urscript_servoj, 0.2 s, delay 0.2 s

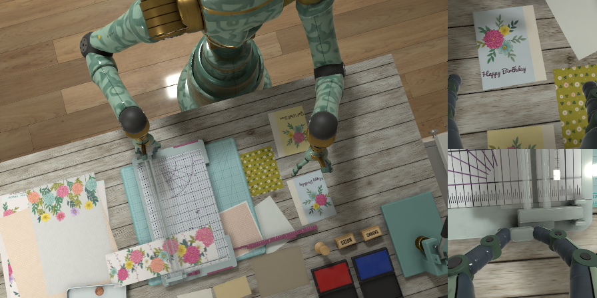R joints -19 47 22 132 45 -87 108, 301 -327 796, 38 -4 -92, -2 -100 4, 13, tips 0 -13 96, 0 12 96. L joints 44 15 -26 111 21 -103 114, 484 89 888, 57 -10 -82, -17 -98 1, 83, tips 0 50 96, 0 -49 97. Torso joints 302. Camera 460 -160 1807, -11 4 -99, 28 96 1
servoj([-0.3309, 0.8256, 0.3906, 2.3060, 0.7877, -1.5169, 1.8788]) # right
rq_move(214) # right
set_thumb([0.000, -0.013, 0.096]) # right
set_index([0.000, 0.012, 0.096]) # right
servoj([0.7707, 0.2660, -0.4520, 1.9295, 0.3622, -1.7896, 1.9839]) # left
rq_move(0) # left
set_thumb([0.000, 0.050, 0.096]) # left
set_index([0.000, -0.049, 0.097]) # left
set_torso([0.302])

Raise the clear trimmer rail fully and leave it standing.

servoj([-0.3321, 0.7862, 0.5816, 2.1602, 1.1777, -1.4980, 1.7382]) # right
rq_move(255) # right
set_thumb([0.000, -0.004, 0.092]) # right
set_index([0.000, -0.004, 0.089]) # right
set_thumb([0.000, 0.050, 0.097]) # left
